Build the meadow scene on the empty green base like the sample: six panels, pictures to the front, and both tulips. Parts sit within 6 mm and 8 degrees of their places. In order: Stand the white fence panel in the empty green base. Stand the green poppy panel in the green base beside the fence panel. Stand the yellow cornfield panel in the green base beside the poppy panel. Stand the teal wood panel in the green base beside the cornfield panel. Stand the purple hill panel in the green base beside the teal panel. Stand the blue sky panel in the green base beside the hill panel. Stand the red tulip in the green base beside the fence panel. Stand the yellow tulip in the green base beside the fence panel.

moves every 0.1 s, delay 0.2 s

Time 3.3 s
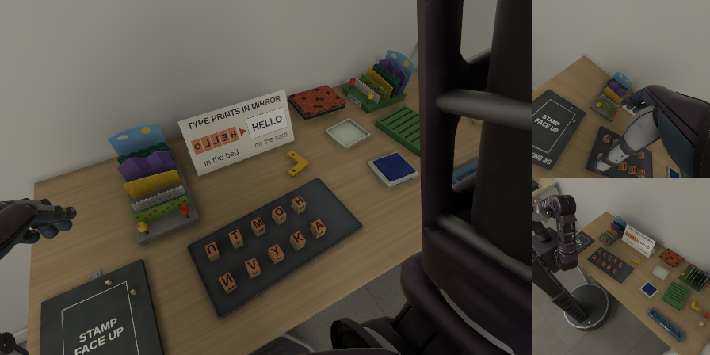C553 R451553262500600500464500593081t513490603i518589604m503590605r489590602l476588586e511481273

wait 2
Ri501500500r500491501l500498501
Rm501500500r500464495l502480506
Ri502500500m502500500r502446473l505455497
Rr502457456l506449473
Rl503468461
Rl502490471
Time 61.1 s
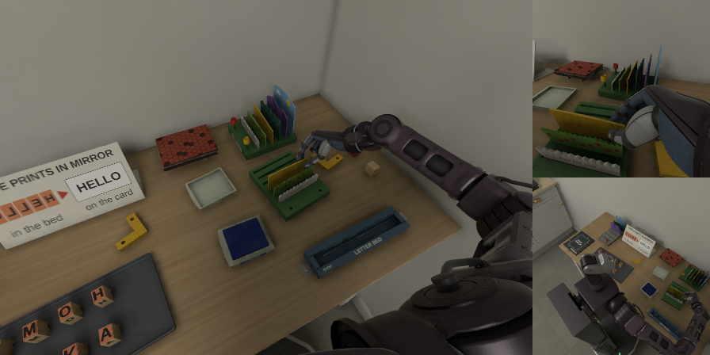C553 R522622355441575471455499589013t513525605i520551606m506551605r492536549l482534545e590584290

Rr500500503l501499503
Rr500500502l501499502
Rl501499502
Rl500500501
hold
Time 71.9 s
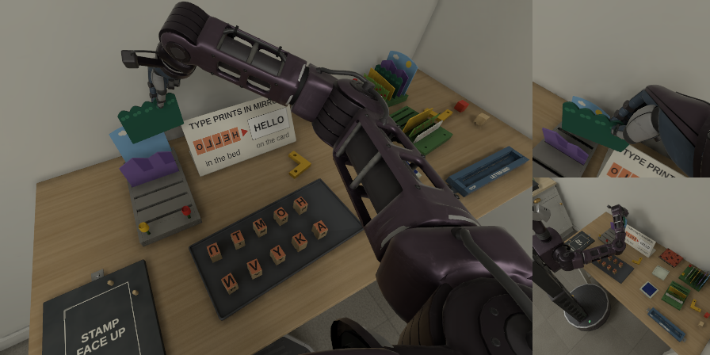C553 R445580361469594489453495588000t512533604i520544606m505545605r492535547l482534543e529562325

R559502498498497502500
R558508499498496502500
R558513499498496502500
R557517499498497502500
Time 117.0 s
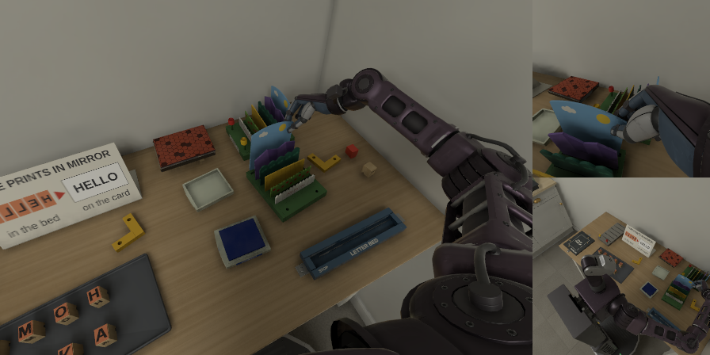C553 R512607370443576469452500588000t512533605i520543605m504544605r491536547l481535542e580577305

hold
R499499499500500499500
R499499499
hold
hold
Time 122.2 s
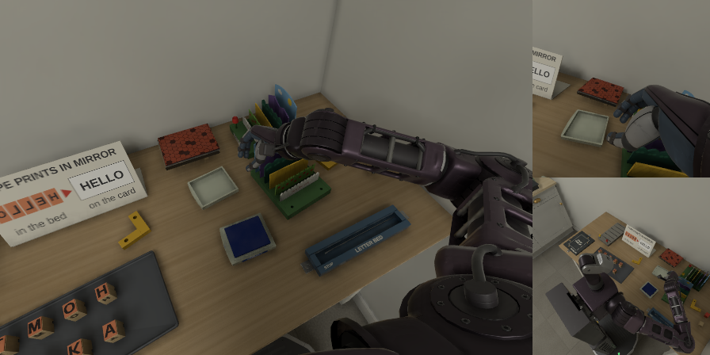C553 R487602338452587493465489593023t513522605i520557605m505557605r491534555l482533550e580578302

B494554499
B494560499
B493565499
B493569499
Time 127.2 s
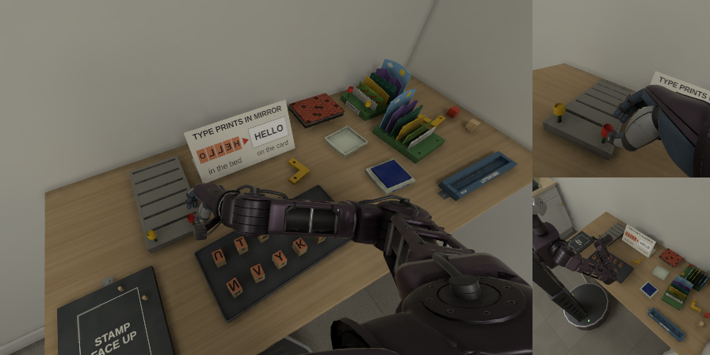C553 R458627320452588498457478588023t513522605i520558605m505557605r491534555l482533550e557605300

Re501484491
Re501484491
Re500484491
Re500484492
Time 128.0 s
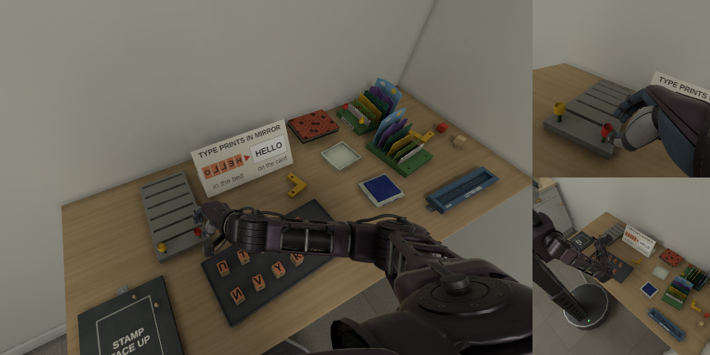C553 R458645320452588498457478588023t513522605i520558605m505557605r491534555l482533550e557611293

R500499500e499489495
Re499491496
Re499492497
R499499499
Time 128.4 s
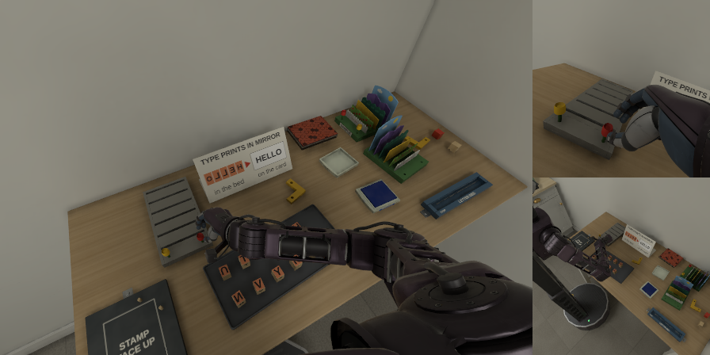C553 R458651320452588498457478588023t513522605i520558605m505557605r491534555l482533550e556612291

hold
hold
hold
R496505500
R493510500
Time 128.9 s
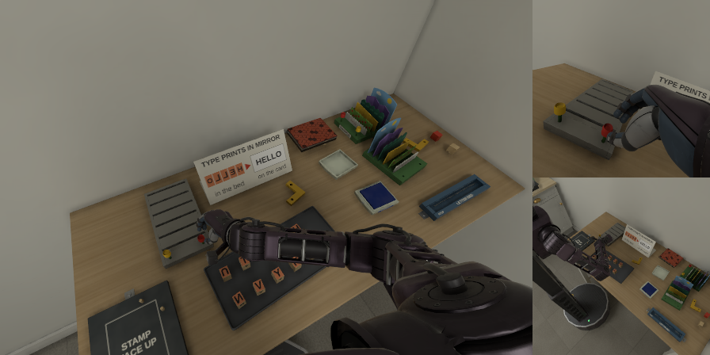C553 R458654320452588498457478588023t513522605i520558605m505557605r491534555l482533550e556612290

R492514499
R492513499
R494510499
R496506500
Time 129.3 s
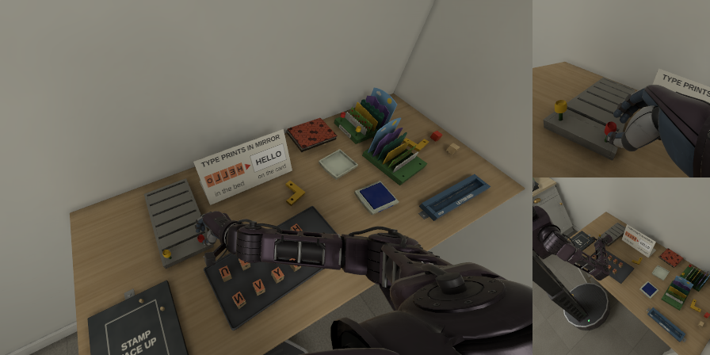C553 R457657320452588498457478588023t513522605i520558605m505557605r491534555l482533550e554614289

hold
R498501499
R499500499
Rt500506500i500494500m500495500
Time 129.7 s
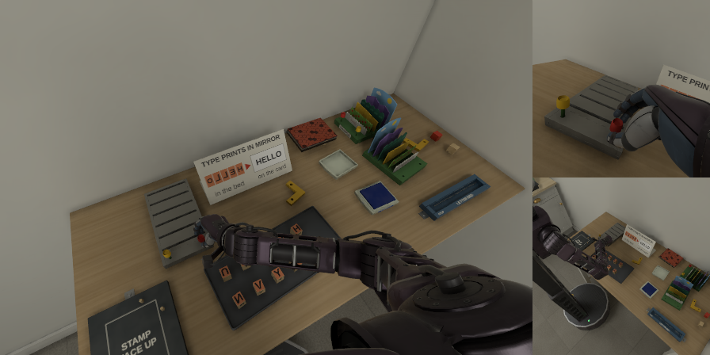C553 R455660320452588498457478588023t513522605i520558605m505557605r491534555l482533550e552615288

hold
Rt500506500i500494500m500494500
Rt500501500i500494500m500494500
Rt500504499i499498499m500498499
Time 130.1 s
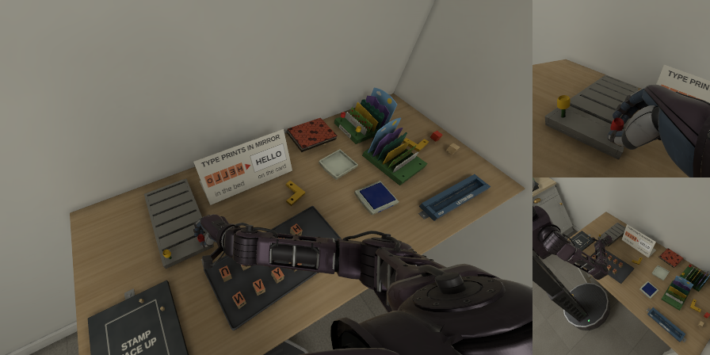C553 R455660320452588498457478588016t513526605i520553606m505554606r491534555l482533550e552615288

Rt501510497i499497498m500497498r500500499l501500498
Rt501516495i499496498m500496497r500500497
Ri499495498
Ri499493498m499494497l501500498
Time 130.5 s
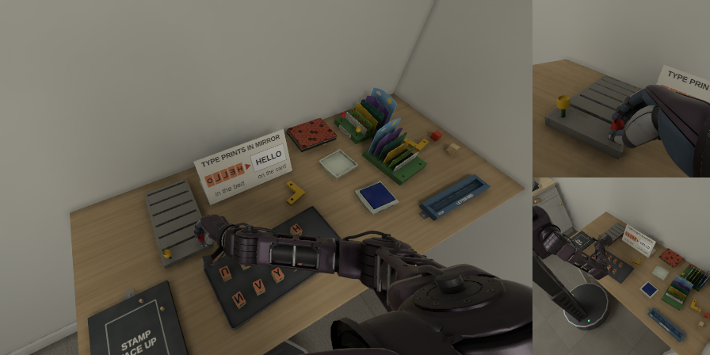C553 R455660320452588498457478588013t513526605i520551605m505552605r491534555l482533550e552615288

Rr500500498
Rr500500498l500500498
Rr500500498l500500498
hold
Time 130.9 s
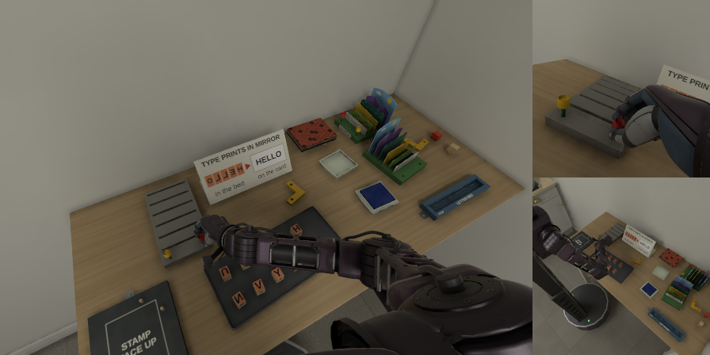C553 R455660320452588498457478588011t513528604i520551605m505552605r491534552l483533547e552615288

Ri499495499r500500498l500500498
R499497500
R499493500
R499487500r500501498l500501499
R501483499
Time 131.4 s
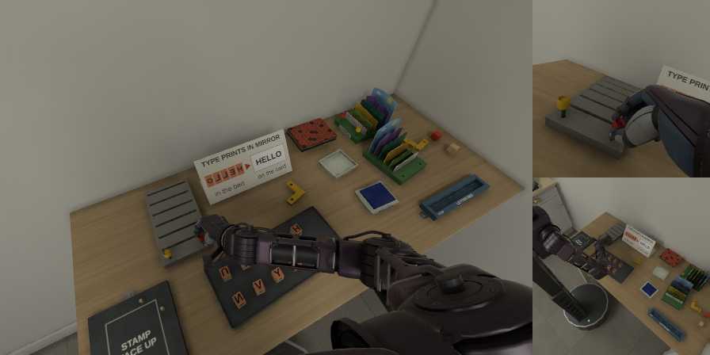C553 R455659320452588498457478588011t513528604i520551606m505552605r492534549l482533544e552615288

R509482498
R520482498e522486505
R535484497500498500500
R547486496500497500500
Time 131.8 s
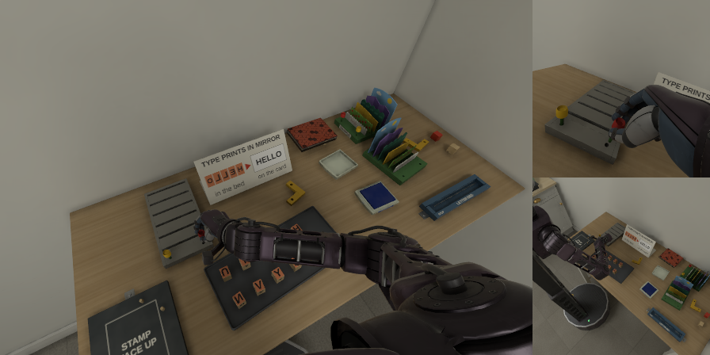C553 R457653320452588499457478588011t513528604i520551606m505552605r492535548l482534544e554613289

R556490495499496500500
R558491496500496500500
R558492496500495500500
R559493496500495500500
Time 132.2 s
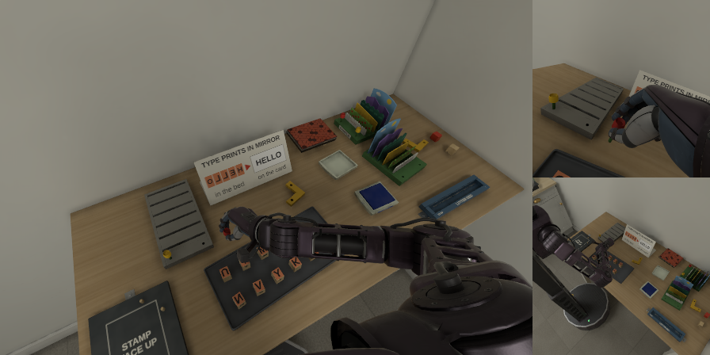C553 R476649319452588496454478586011t513528604i520551606m505552605r492535548l482534543e571605289

R558494496500495500500
R558496496500496500500t499512496i499494498r500501499l500501499
R551496496499497500500
R545497496499498499500
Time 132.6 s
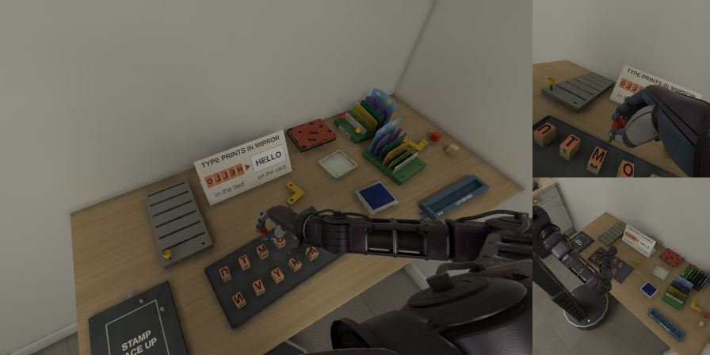C553 R497646318452588494449478583011t513528604i520551606m505552605r492535548l482534543e590590284

R533498497
R523499498
R511500500
hold
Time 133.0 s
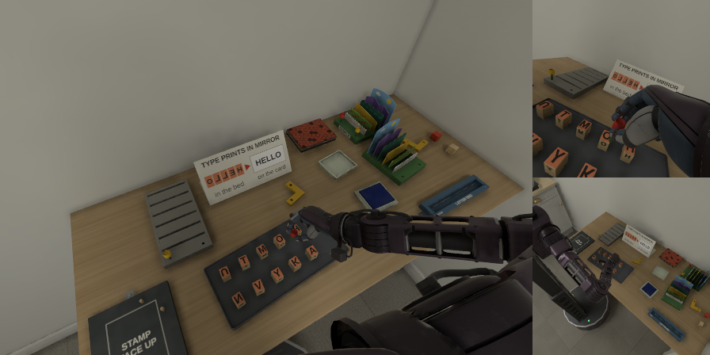C553 R516645316453588492446479582011t512528604i520550605m505553605r492535547l481535543e600577278

R499500500
hold
hold
R499500500t502512496r500501500 B500498500
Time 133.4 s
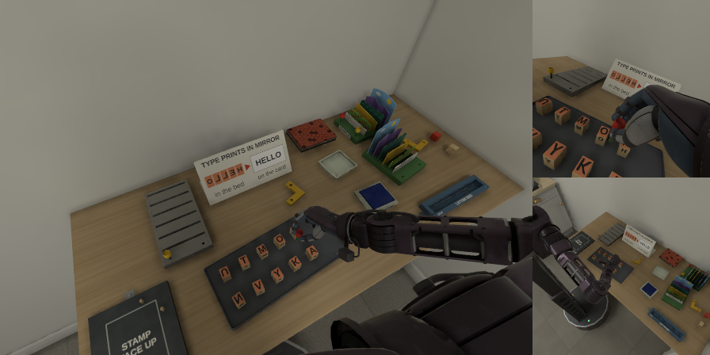C553 R518645316453588492446479582011t512528604i520550605m505553605r492535547l481535543e601575277

B501494500
B501487500
B502480500
B503474500
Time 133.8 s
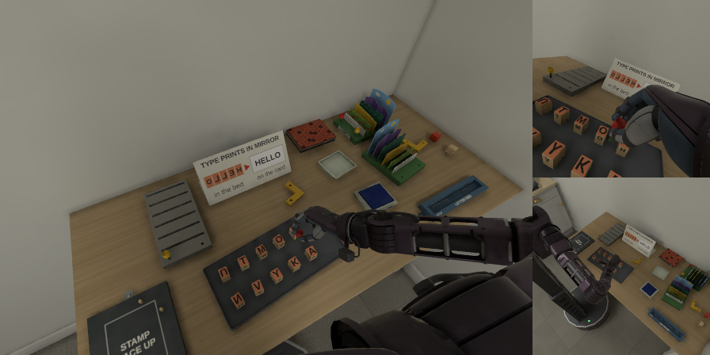C553 R519645316453588492446479582011t512528604i520550605m505553605r492536547l481535543e602575277

B504468500
B504462501
B505456501
B505452500
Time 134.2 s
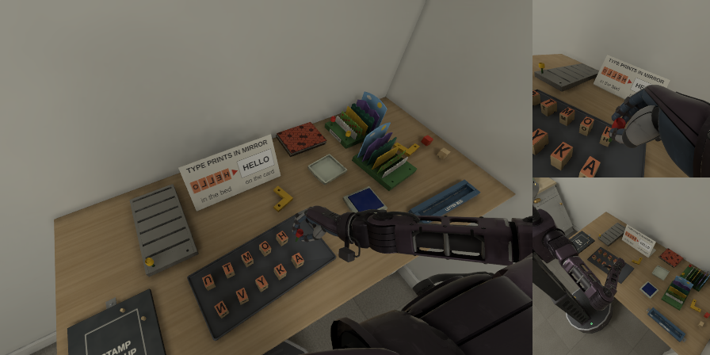C553 R519645316453588492446479582011t512528604i520550605m505553605r492536547l481535543e602575277

B506448500
B506446501
B506443501
B506441500
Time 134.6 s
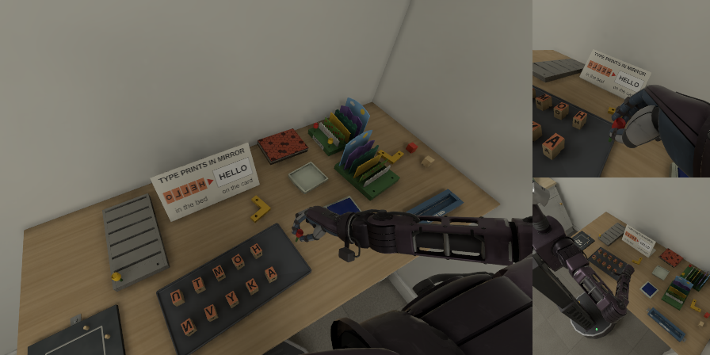C553 R519645316453588492446479582011t512528604i520550605m505553605r492536547l481535543e599575275

B506439500
B507439500
B507441501
B507442501
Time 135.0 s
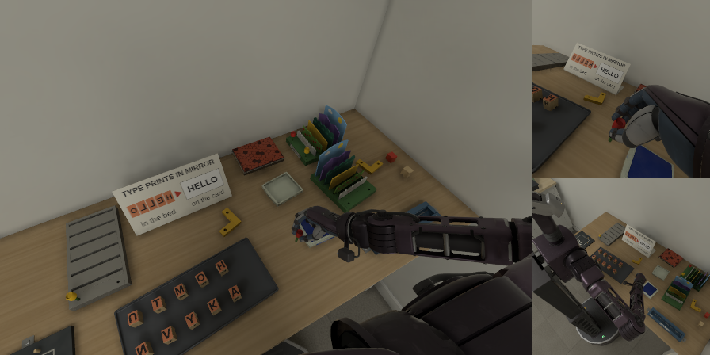C553 R518645316453588492446479582011t512528604i520550605m505553605r492536547l481535543e599575275

B506445501
B505447500
B505450500
B505455500
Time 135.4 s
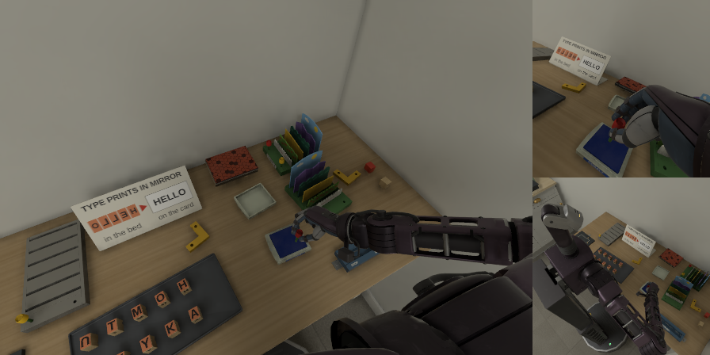C553 R518645316453588492446479582011t512528604i520550605m505553605r492536547l481535543e599575275

B505461500
B504465500
Ri498494497m501494498 B503471501
B502478501
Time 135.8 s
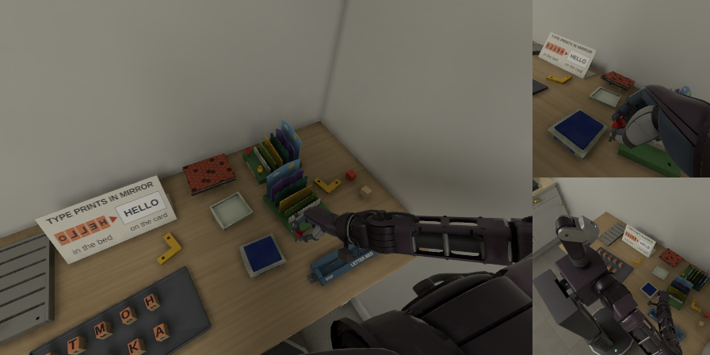C553 R518645316453588492446479582011t512528604i520550605m505553605r492536547l481535543e599575276

B502485500
B501491500
hold
hold
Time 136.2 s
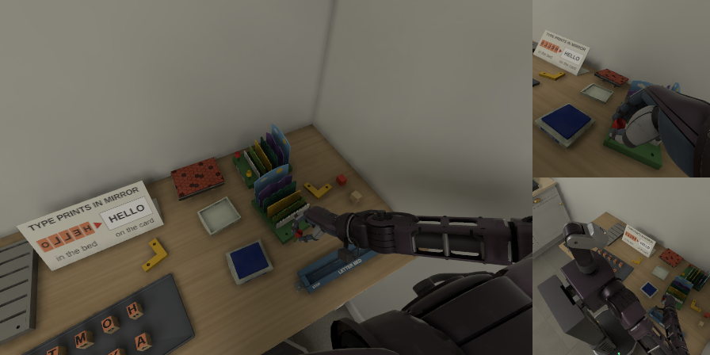C553 R518645316453588492446479582011t512528604i520550605m506553605r492536547l481535543e600575276

hold
hold
hold
R501506502
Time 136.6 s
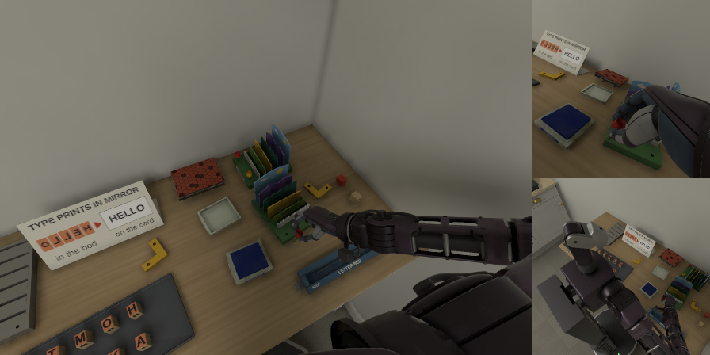C553 R518645316453588492446479582011t512528604i520550605m506553605r492536547l481535543e602575277

R502512503
R502518503
R502521503500499500500
R501520501
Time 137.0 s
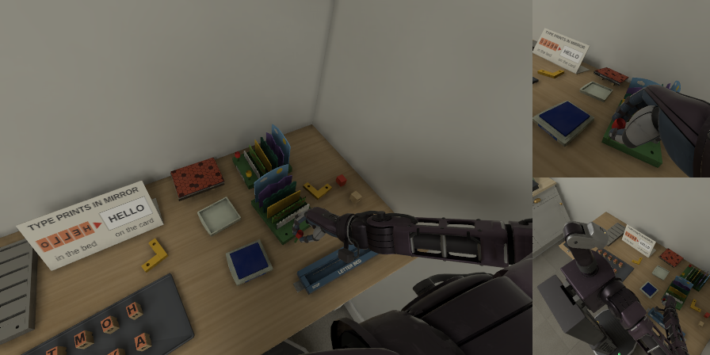C553 R519648317453588492446479582011t512528604i520550605m506553605r492536547l481535543e601577276

R500515501
R500508500
R499503500501500500500
hold
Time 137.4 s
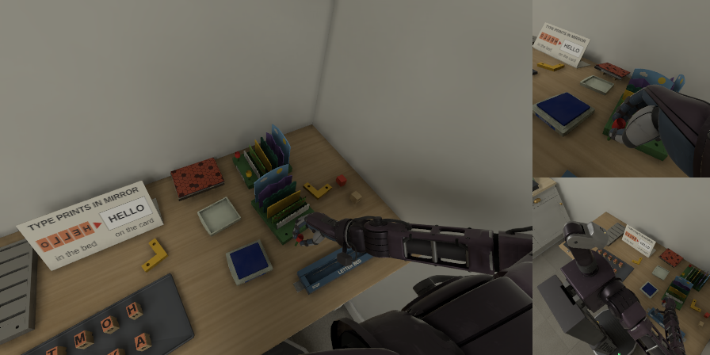C553 R520654317453588491446479581011t512528604i520550605m506553605r492536547l481535543e599582275

hold
Ri499495499
hold
hold
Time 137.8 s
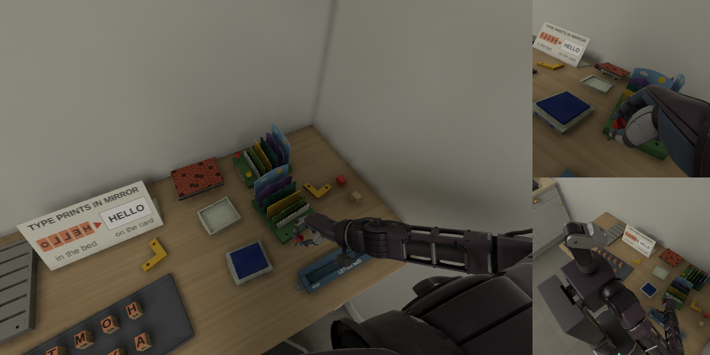C553 R520655318452588492446478581011t512528604i520550605m506553605r492536547l481535543e599583274

hold
R498499501
hold
hold
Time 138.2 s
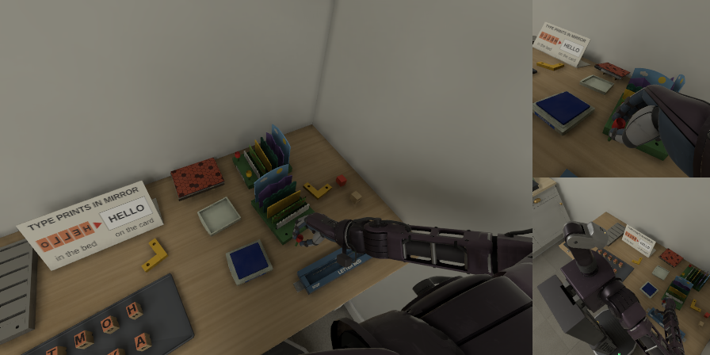C553 R520655318452588492446478581011t512528604i520550605m506553605r492536547l481535543e599583274

hold
R492501508501500496500
R485501516501500493500
R482501520502500492500
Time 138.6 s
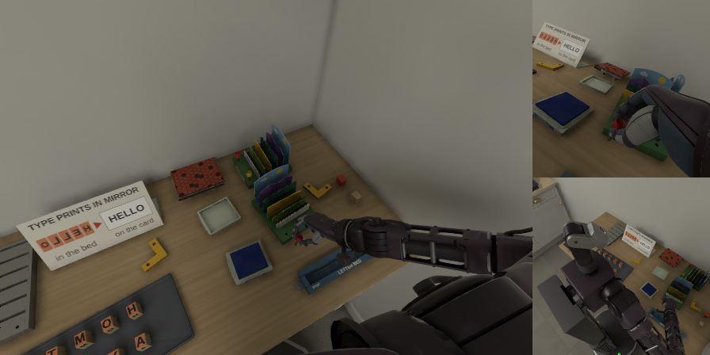C553 R520655318452588492446478581011t512528604i520550605m506553605r492536547l481535543e599583275

R486502517502500492500
R489502512501500494500
R492501508501500496500
R495502504
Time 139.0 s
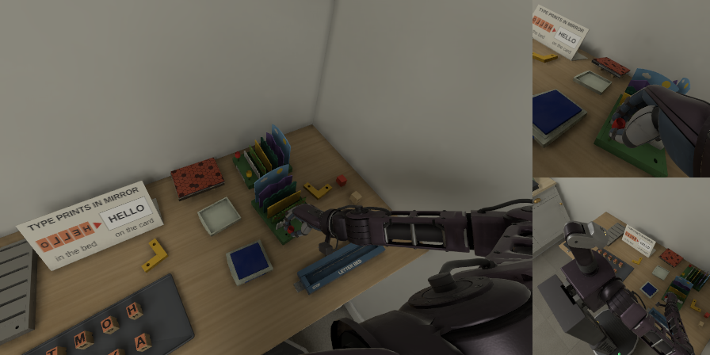C553 R514656325462592494443482580011t512528604i520550605m506553605r492536547l481535543e594582284

R498503501
R499504499
R499504499
R499503499
